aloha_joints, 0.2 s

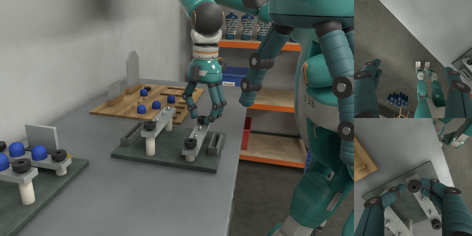R joints 114 70 -98 127 96 -70 -36, 379 -169 916, 0 -1 -100, -42 91 -1, 31, tips 0 -24 146, 12 23 147, -12 24 146. L joints 134 69 -106 92 -61 84 -47, 508 232 1076, 0 0 -100, 0 -100 0, 126, tips 0 75 145, 12 -74 147, -12 -74 147. Torso joints 448. Base. Camera 736 435 1180, -40 -84 -36, -91 42 2
[2.339, 1.212, -1.856, 1.607, -1.062, 1.472, -0.817, 1.00, 0.000, 0.075, 0.145, 0.012, -0.074, 0.147, -0.012, -0.074, 0.147, 1.991, 1.213, -1.712, 2.223, 1.677, -1.223, -0.632, 0.24, 0.000, -0.024, 0.146, 0.012, 0.023, 0.147, -0.012, 0.024, 0.146, 0.448, 0.000, 0.000, 0.000]

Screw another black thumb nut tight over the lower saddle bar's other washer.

[2.335, 1.210, -1.857, 1.607, -1.062, 1.470, -0.818, 1.00, 0.000, 0.075, 0.145, 0.012, -0.074, 0.147, -0.012, -0.074, 0.147, 1.974, 1.210, -1.698, 2.220, 1.667, -1.226, -1.098, 0.24, 0.000, -0.024, 0.146, 0.012, 0.023, 0.147, -0.012, 0.024, 0.146, 0.449, 0.000, 0.000, 0.000]
